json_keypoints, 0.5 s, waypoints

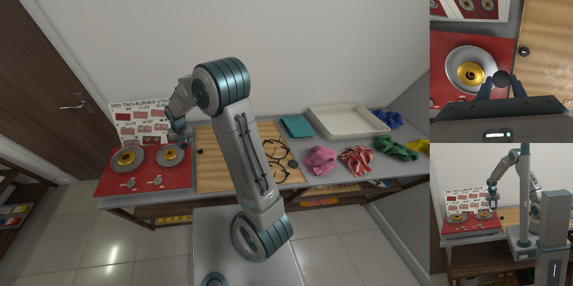R 487 267 157, 0 0 -100, 20 -98 0, 41. Base. Camera -1 144 759, 63 -6 -78, -9 -100 0
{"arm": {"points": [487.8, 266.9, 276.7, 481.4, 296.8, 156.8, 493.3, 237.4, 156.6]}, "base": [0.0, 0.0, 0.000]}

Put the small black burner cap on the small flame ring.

{"arm": {"points": [472.4, 347.9, 275.0, 463.4, 372.5, 155.2, 480.8, 324.7, 154.9]}}
